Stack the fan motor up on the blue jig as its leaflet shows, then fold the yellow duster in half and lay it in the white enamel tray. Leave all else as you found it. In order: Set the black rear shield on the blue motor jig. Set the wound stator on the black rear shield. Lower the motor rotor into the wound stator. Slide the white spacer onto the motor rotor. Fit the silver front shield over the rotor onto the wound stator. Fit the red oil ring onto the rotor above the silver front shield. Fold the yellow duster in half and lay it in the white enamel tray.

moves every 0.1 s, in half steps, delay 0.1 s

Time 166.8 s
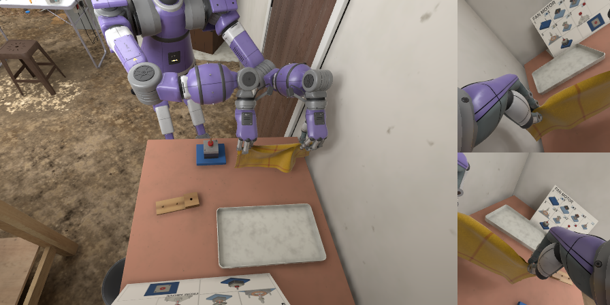C553 R522649369500600498506498400002t514536623i518549625m504556623r488548622e445605388 L574649372500600498485502599001t517469624i523454624m505452625r487453622e543636455

Re502524488 Le513526484
Re504524488 Le513526484
Re504524488 Le511526483
Re505524491 Le511524483
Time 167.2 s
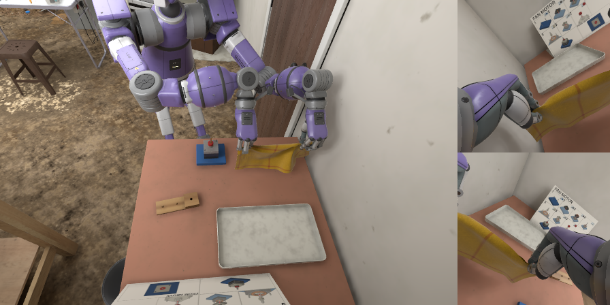C553 R522649369500600498506498400002t514536623i518549625m504556623r488548622e446610385 L573649372500600498485502599001t517469624i523454624m505452625r487453622e545642452

R500500500e505524491 Le511524483
Re505522491 Le511522483
R500500500e506518494 L501500498e509518487
Re505516496 L500502500e508516489
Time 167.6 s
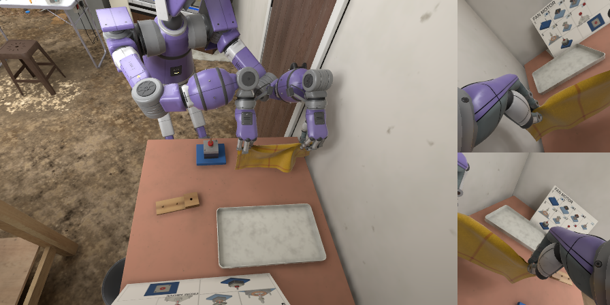C553 R522649369500600498506498400002t514536623i518549625m504556623r488548622e447615384 L573649372500600498485502599001t517469624i523454624m505452625r487453622e547647449

Re504512497 Le505512491
R500502500e502510496 L500502500e504510493
Re503508499
L500502500
